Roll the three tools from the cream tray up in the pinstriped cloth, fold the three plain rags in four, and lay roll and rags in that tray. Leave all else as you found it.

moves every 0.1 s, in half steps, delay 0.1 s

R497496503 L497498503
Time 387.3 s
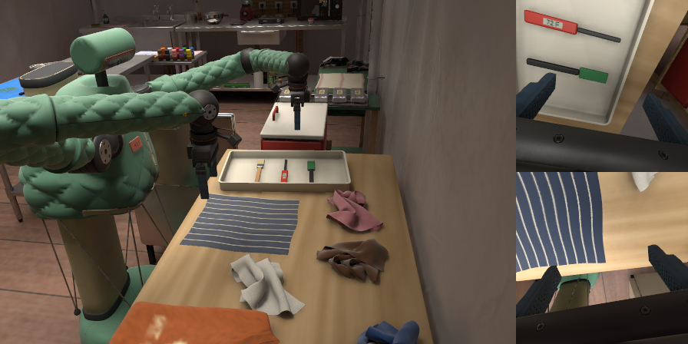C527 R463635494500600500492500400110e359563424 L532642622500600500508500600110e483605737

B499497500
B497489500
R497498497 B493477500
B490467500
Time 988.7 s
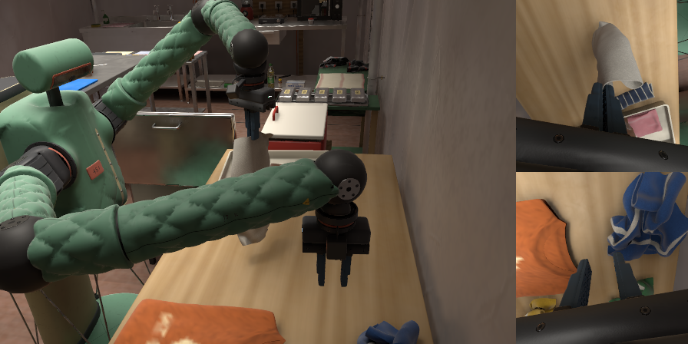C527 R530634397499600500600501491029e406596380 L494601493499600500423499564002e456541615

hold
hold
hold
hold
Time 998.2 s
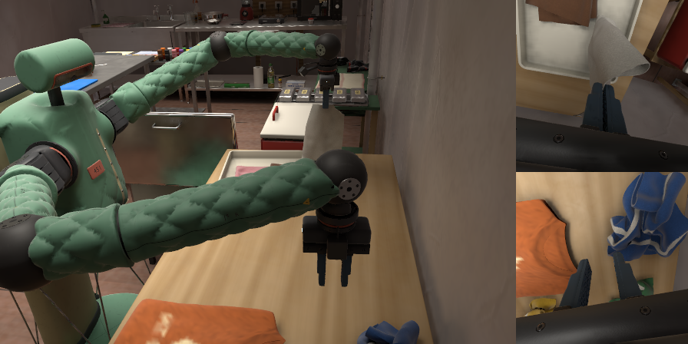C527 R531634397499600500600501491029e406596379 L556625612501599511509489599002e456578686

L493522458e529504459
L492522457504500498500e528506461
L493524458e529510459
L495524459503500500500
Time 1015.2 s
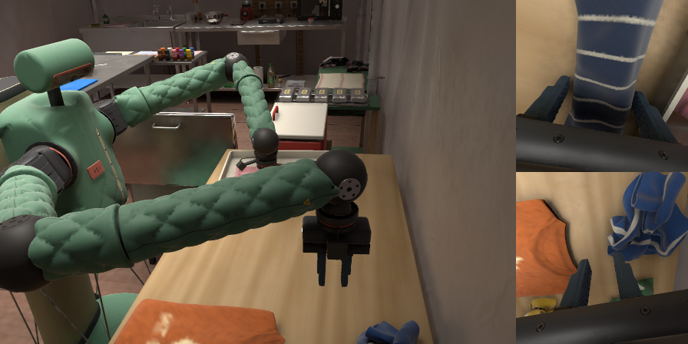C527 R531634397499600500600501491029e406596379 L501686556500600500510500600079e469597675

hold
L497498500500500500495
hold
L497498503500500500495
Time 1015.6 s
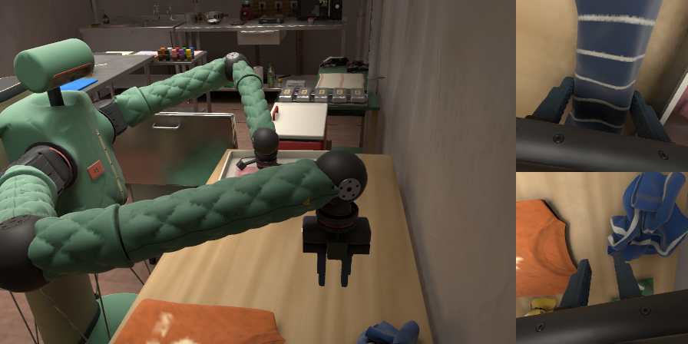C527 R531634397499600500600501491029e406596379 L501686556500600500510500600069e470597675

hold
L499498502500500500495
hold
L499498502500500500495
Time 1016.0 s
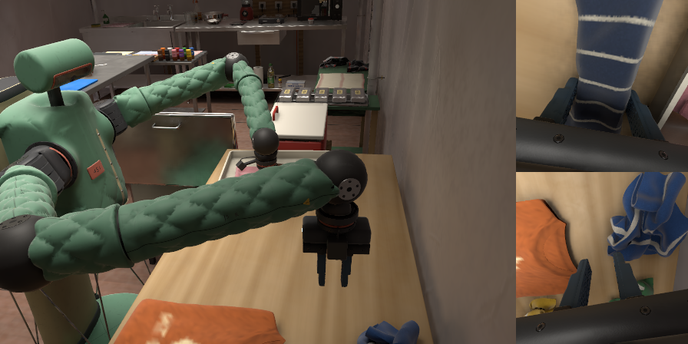C527 R531634397499600500600501491029e406596379 L501686556500600500510500600059e470597675

hold
L499496502500500500495
hold
L497500503500500500495
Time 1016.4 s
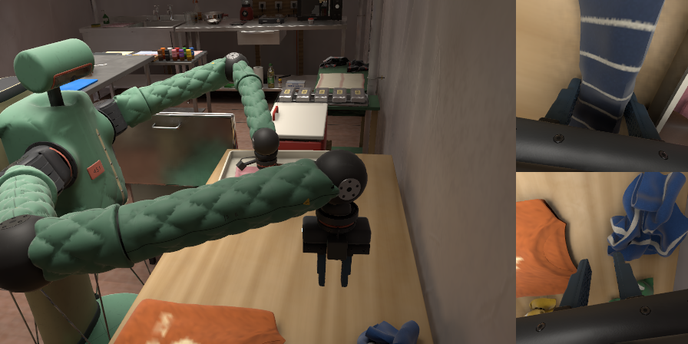C527 R531634397499600500600501491029e406596379 L501685556500600500510500600050e470597675

hold
hold
L499498502500500500495
hold
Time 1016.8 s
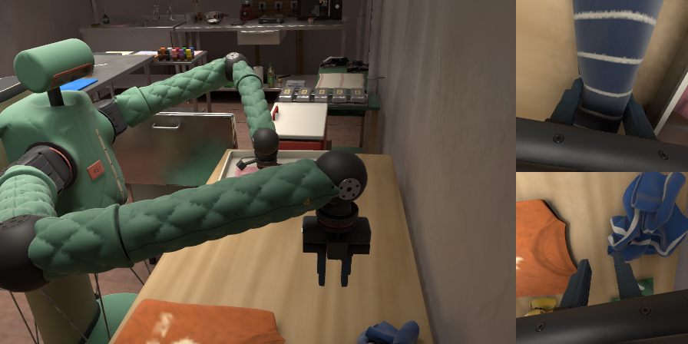C527 R531634397499600500600501491029e406596379 L501686556500600500510500600041e470597675

L499498502500500500495
hold
L497498503500500500495
hold
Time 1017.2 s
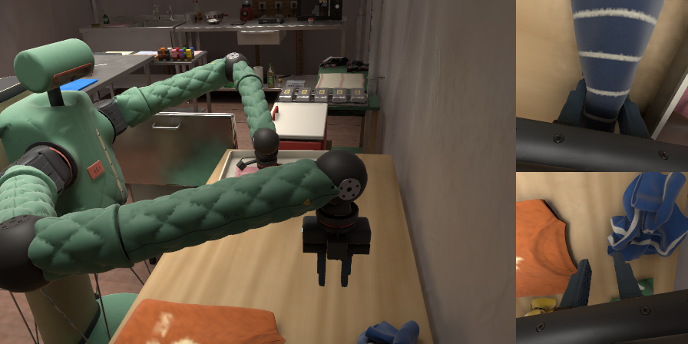C527 R531634397499600500600501491029e406596379 L501686556500600500510500600034e470597675

L497498500500500500495
hold
L499496502500500500495
hold
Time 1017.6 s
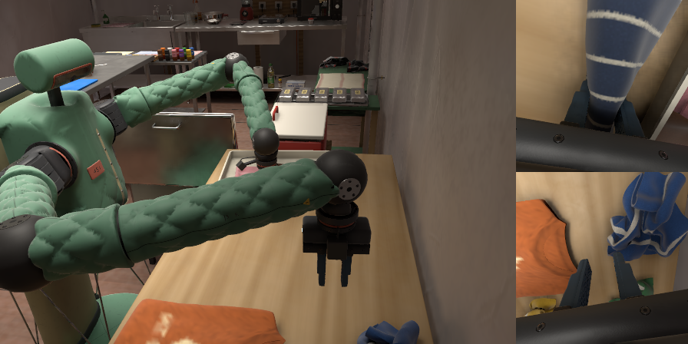C527 R531634397499600500600501491029e406596379 L501686556500600500509500600027e470597675

hold
hold
L499498502498500499495
hold
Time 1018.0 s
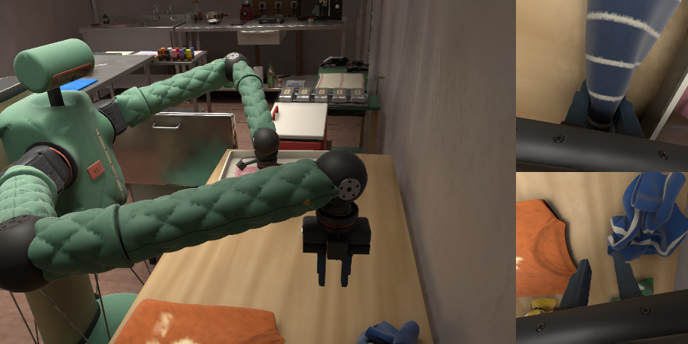C527 R531634397499600500600501491029e406596379 L501686556500600500509500600026e470597675

hold
hold
hold
hold
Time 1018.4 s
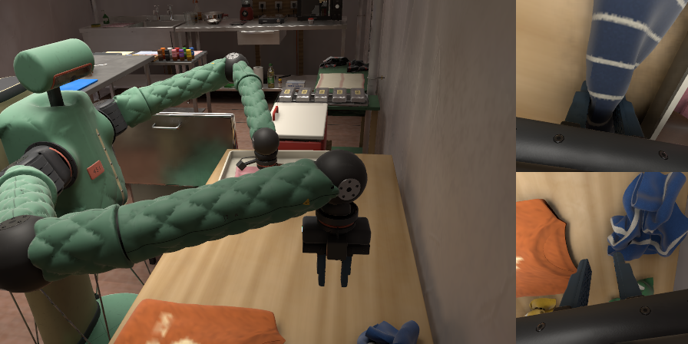C527 R531634397499600500600501491029e406596379 L501686556500600499509501600026e469597675

hold
L497498503500500500500
hold
hold
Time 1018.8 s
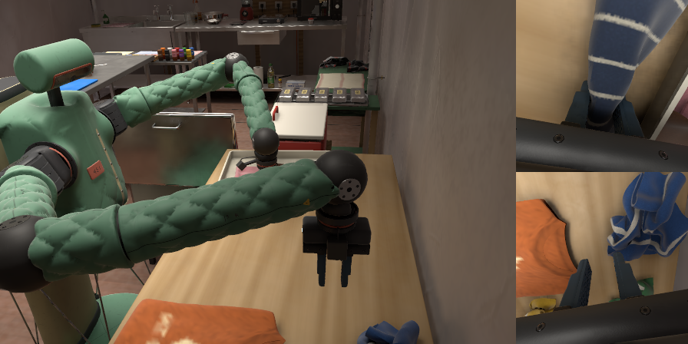C527 R531634397499600500600501491029e406596379 L501686556500600499510501600027e469598676

hold
hold
hold
hold
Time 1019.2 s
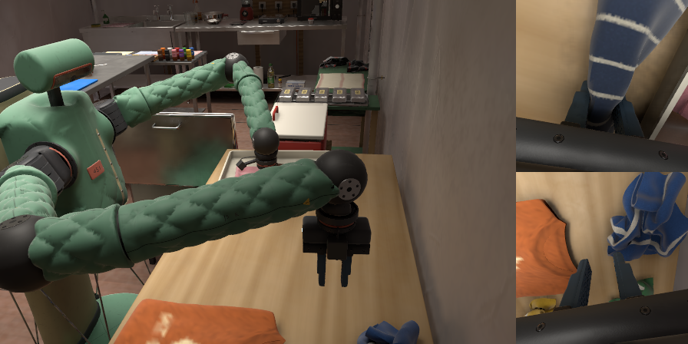C527 R531634397499600500600501491029e406596379 L501686556500600500509500600026e470597675

hold
hold
hold
hold
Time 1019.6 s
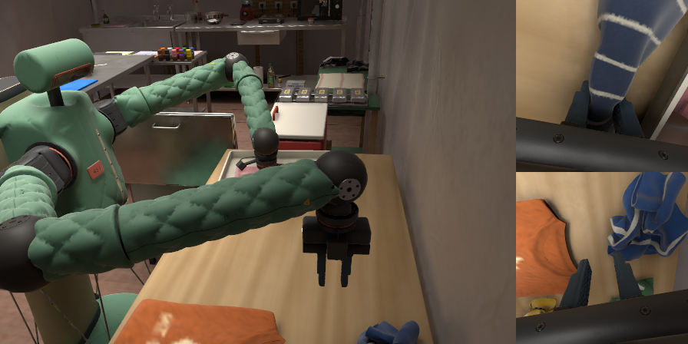C527 R531634397499600500600501491029e406596379 L501686556500600499509501600027e470597675

hold
hold
hold
hold
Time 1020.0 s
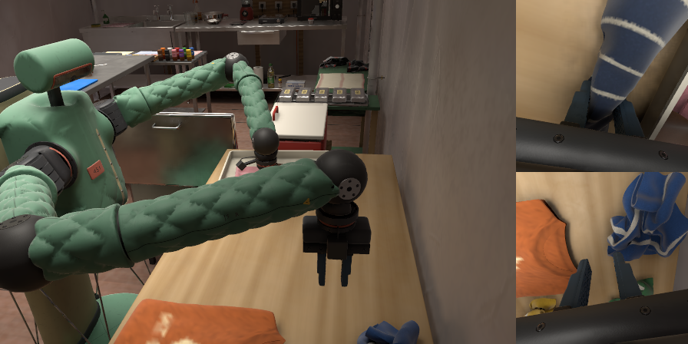C527 R531634397499600500600501491029e406596379 L501686556500600500509500600027e470597675

hold
hold
hold
hold
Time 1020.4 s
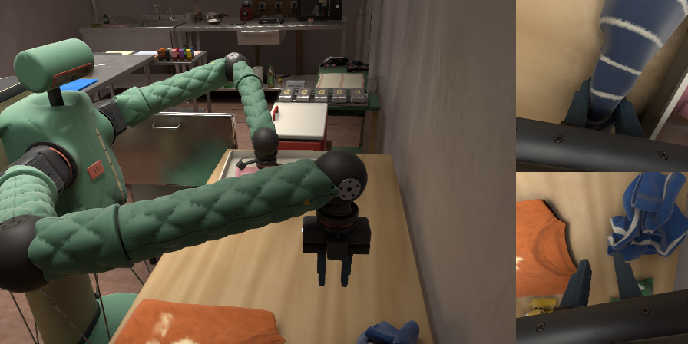C527 R531634397499600500600501491029e406596379 L501686556500600500509500600027e470597675

hold
hold
hold
hold
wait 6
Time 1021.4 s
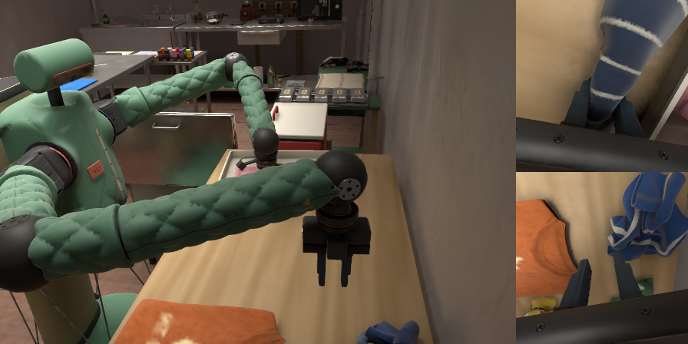C527 R531634397499600500600501491029e406596379 L501686556500600500509500600027e470597675

hold
hold
hold
hold
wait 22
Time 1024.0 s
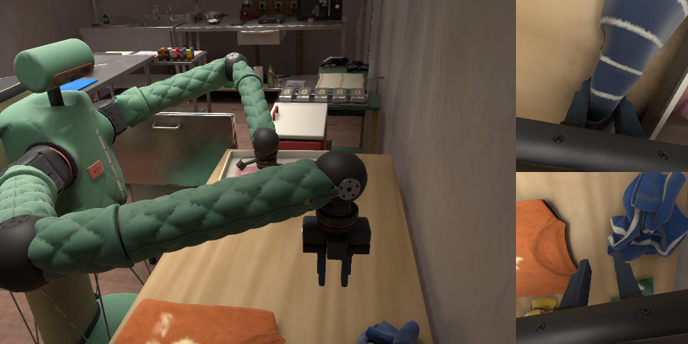C527 R531634397499600500600501491029e406596379 L501686556500600500509500600026e470597675

hold
hold
hold
hold
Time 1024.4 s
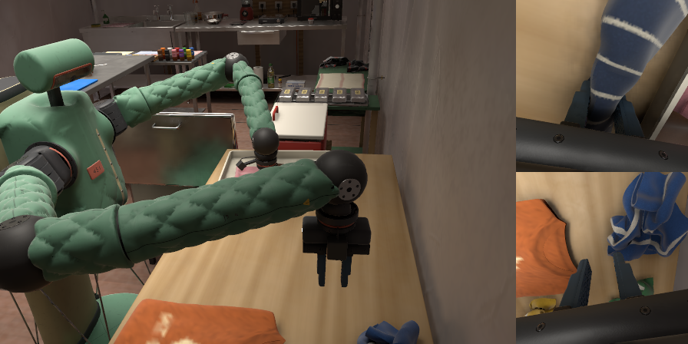C527 R531634397499600500600501491029e406596379 L501686556500600500509500600027e470597675

hold
hold
hold
hold
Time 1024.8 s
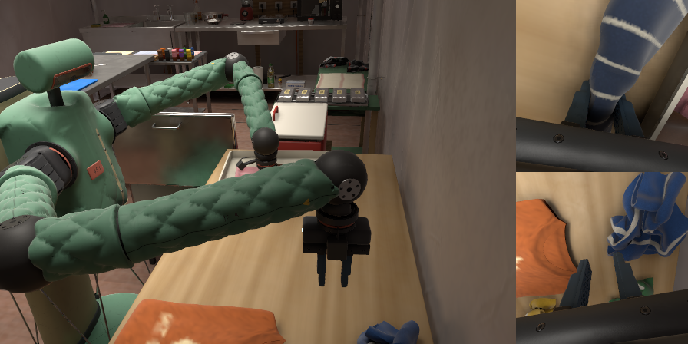C527 R531634397499600500600501491029e406596379 L501686556500600499510501600027e469597675

hold
hold
hold
hold
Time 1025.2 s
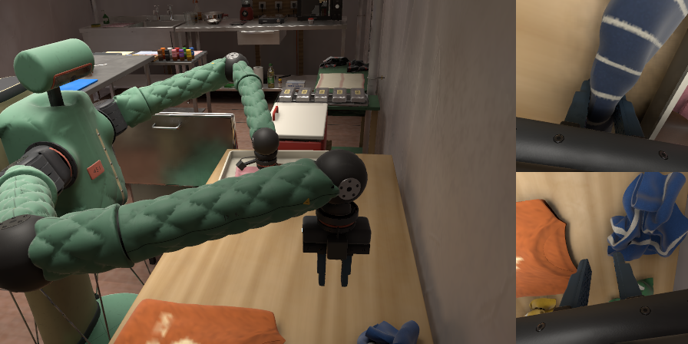C527 R531634397499600500600501491029e406596379 L501686556500600499510501600027e469597675

hold
hold
hold
hold
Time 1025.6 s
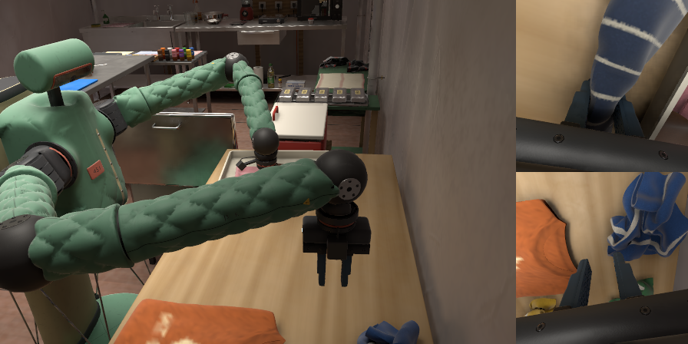C527 R531634397499600500600501491029e406596379 L501686556500600500509500600027e470597675

hold
hold
hold
hold
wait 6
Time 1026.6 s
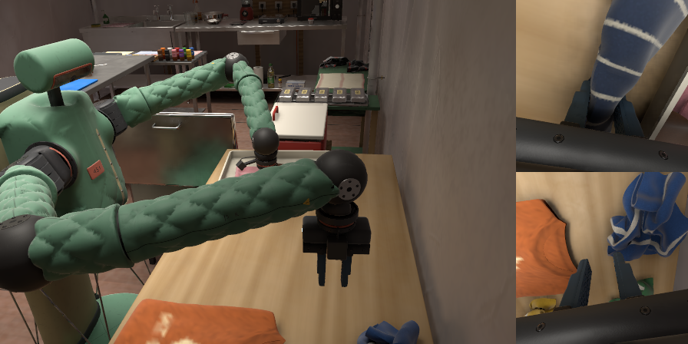C527 R531634397499600500600501491029e406596379 L501686556500600500509500600027e470597675

hold
hold
hold
hold
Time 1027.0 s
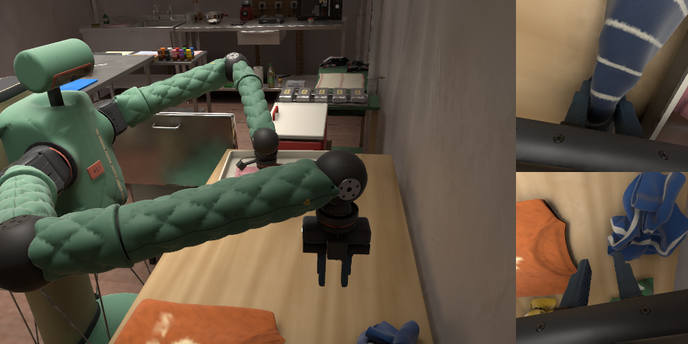C527 R531634397499600500600501491029e406596379 L501686556500600500509500600027e470597675

hold
hold
hold
hold
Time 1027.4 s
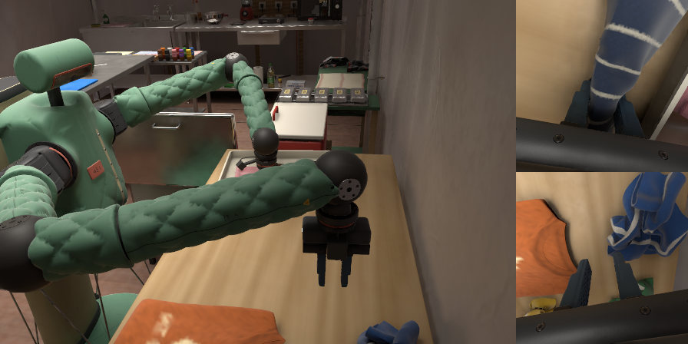C527 R531634397499600500600501491029e406596379 L501686556500600500509500600027e470597675

hold
hold
hold
hold
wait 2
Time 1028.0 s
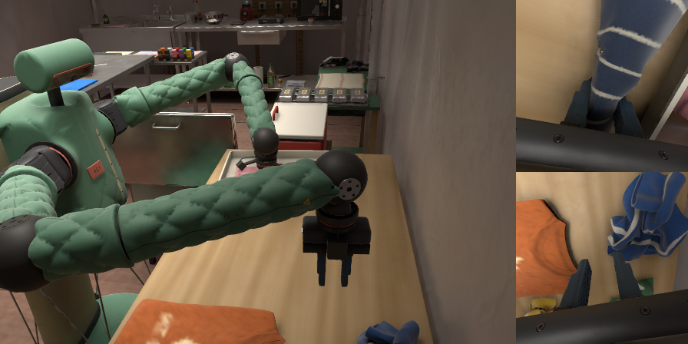C527 R531634397499600500600501491029e406596379 L501686556500600500509500600027e470597675

hold
hold
hold
hold
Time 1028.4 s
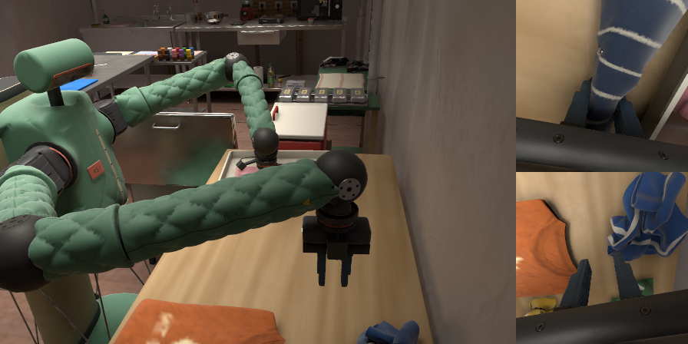C527 R531634397499600500600501491029e406596379 L501686556500600500509500600027e470597675

hold
hold
hold
hold
hold
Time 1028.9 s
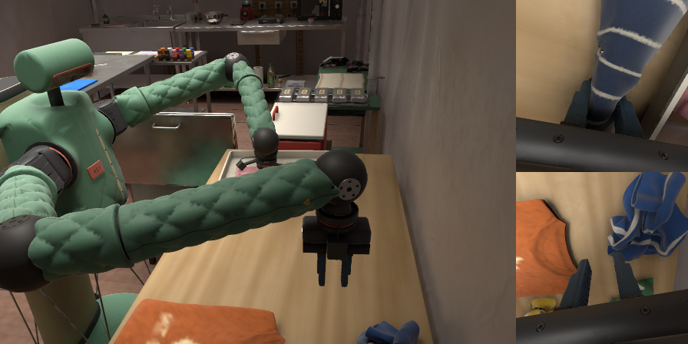C527 R531634397499600500600501491029e406596379 L501686556500600500509500600027e470597675

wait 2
L499492502500500500507
L499484502
L497470500e502490491
L497458500e501482490
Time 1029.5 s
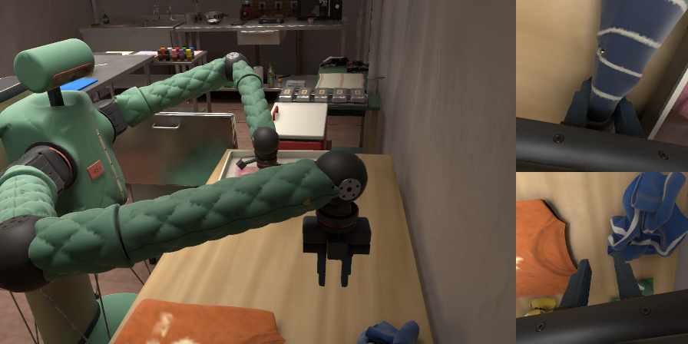C527 R531634397499600500600501491029e406596379 L501684556500600500509500600028e469596675

L497446500
L499442502
L499440504
L499438507
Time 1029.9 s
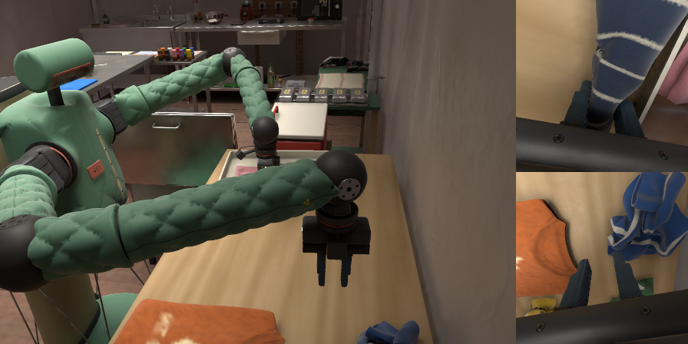C527 R530634397499600500600501491029e406596379 L501673556500600500509500600028e467590676

L500436516501500498500e490476502
L499438523e488476505
L500450528e487484513
L499466533
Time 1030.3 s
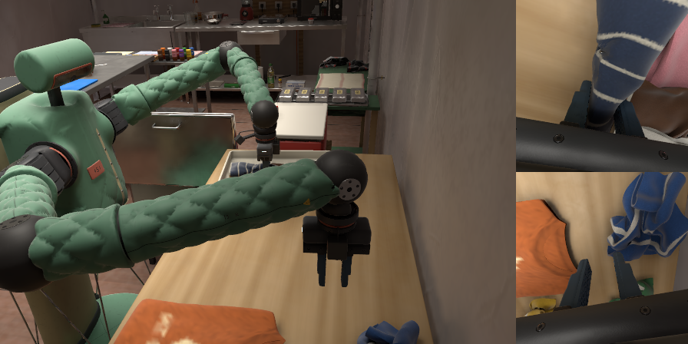C527 R531634397499600500600501491029e406596379 L501660560500600500509500600028e463585680

L499480541
L500488550
L499492557
L500494562
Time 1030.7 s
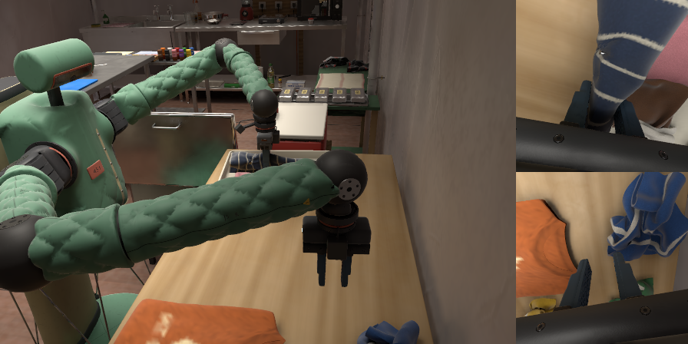C527 R531634397499600500600501491029e406596379 L502657569500600500509500600028e458586688

L500496565e475510539
L499496564
L498496558
L500500560
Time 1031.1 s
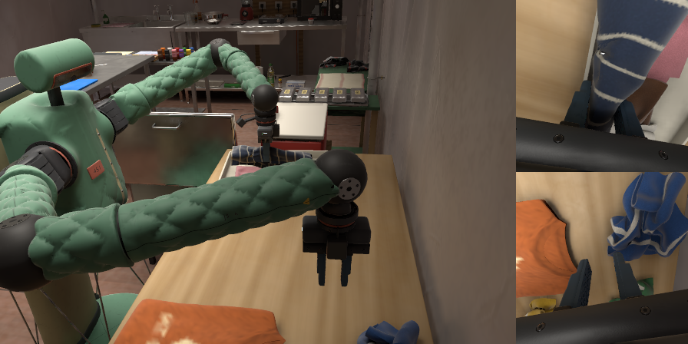C527 R531634397499600500600501491029e406596379 L502657582500600500509500600028e451588699

L501504558
L501508558e479520532
L501512555e480516527
L499514554e480518527
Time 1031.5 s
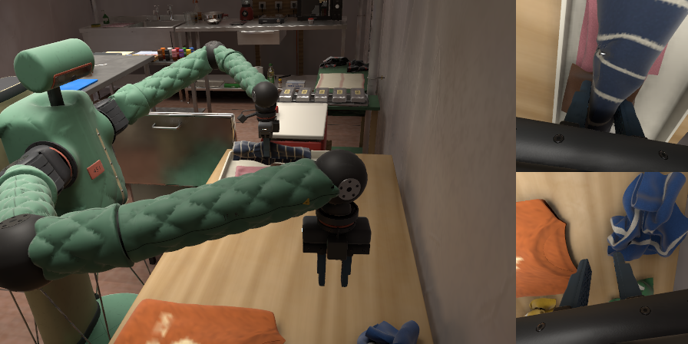C527 R531634397499600500600501491029e406596379 L502659594500600500509500600028e444591708

L499514548e482520524
L499512541e487518518
L500510531e493514512
L499504520
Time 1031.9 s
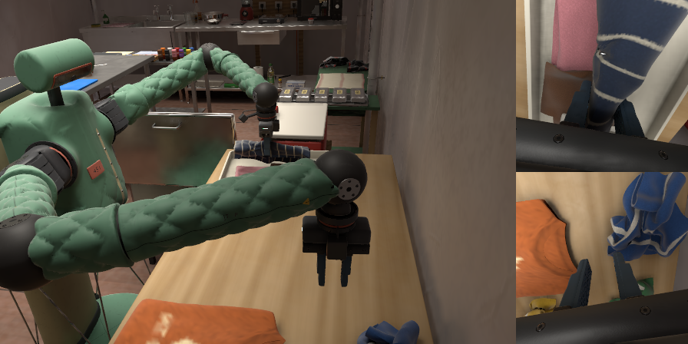C527 R531634397499600500600501491029e406596379 L503662604500600500509500600028e439594714

L498500509
hold
hold
hold
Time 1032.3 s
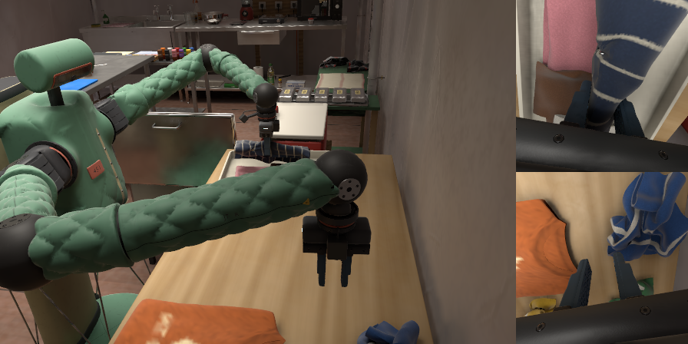C527 R531634397499600500600501491029e406596379 L503663605500600500509500600028e439595714

hold
hold
hold
hold
hold
hold
L497498503
hold
hold
L499496502
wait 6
L499500504
L498504506
L497508510500498500500
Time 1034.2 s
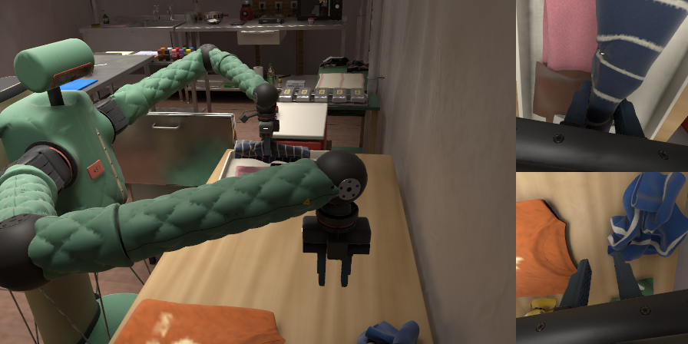C527 R531634397499600500600501491029e406596379 L503663606500600500509500600028e438595714

L498512514500496500500
L499516520498496499500
L498518522498496499500
L496516523500496500500
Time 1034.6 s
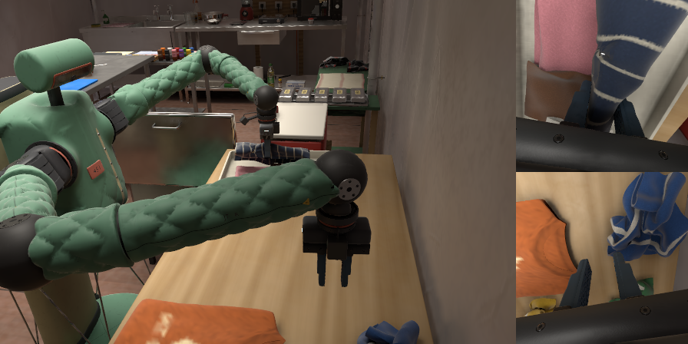C527 R531634397499600500600501491029e406596379 L503667609500600500506500600028e437598717

L498516524500496500500
L499514526500496500500
L500512528500496500500
L500510528e494508508
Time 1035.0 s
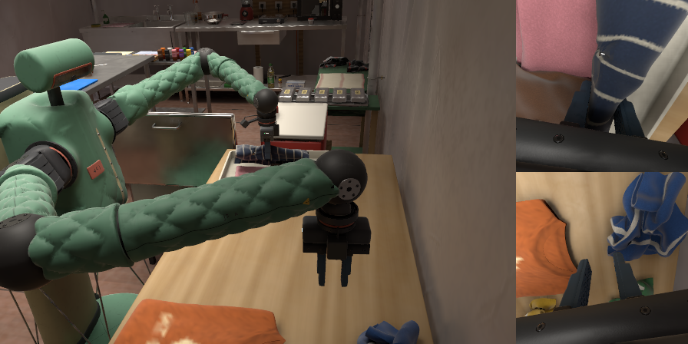C527 R531634397499600500600501491029e406596379 L503671614500600500502500600028e434601720

L498512527498498499500e492504506
L498514527e494512508
L499514526e495512506
L499514526e497510503
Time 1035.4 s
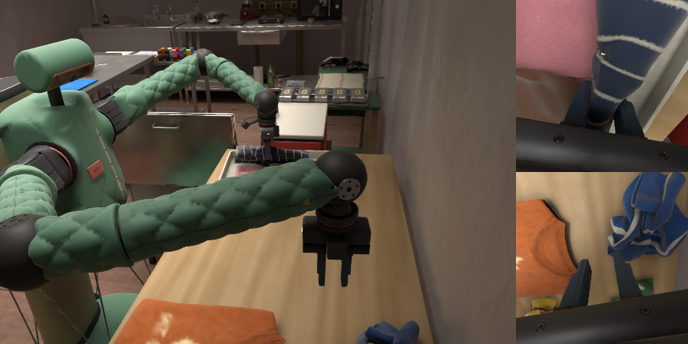C527 R531634397499600500600501491029e406596379 L503674619500600500501500600028e430602723

L499516526e499516504
L501516524e499514504
L499518523500500500500
L499520523
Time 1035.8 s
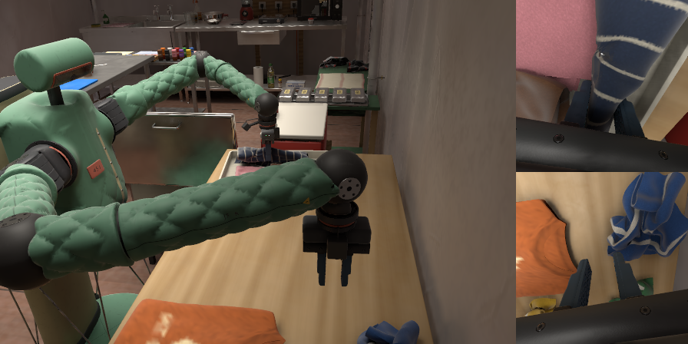C527 R531634397499600500600501491029e406596379 L503679624500600500501500600028e428605725

L500520518
L500520516
L498516512
L498510509
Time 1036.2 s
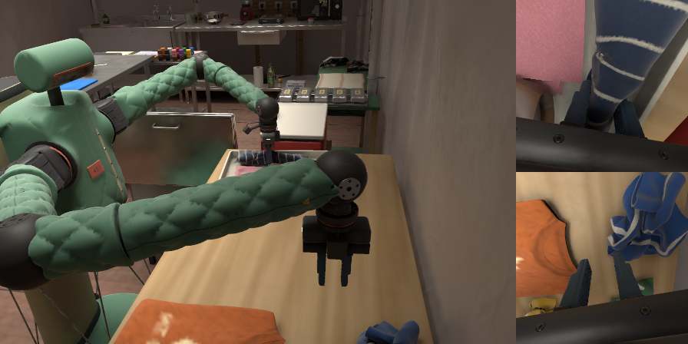C527 R531634397499600500600501491029e406596379 L504683628500600500500500600028e426607727

L498506506
hold
hold
hold
